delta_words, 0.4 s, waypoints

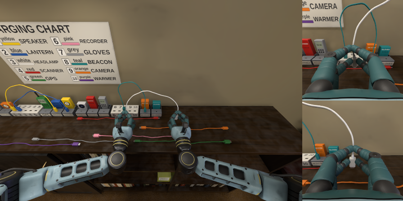R 129 465 387, -1 0 100, 100 0 1, 0, tips 19 -3 131, 19 6 132, -19 13 131, -19 -14 130. L -127 466 388, -1 -1 100, 100 1 1, 0, tips 19 2 131, 19 -7 132, -19 -6 130, -19 16 130. Base. Head 0 43. Camera 577, 0 68 73, 100 0 0

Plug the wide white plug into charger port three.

R left 1 tipaway 0t500529480i500458464m500460470r500539473 L left 1 tipaway 0t500471479i500542465m500536471r500462475 B499583500 E500500
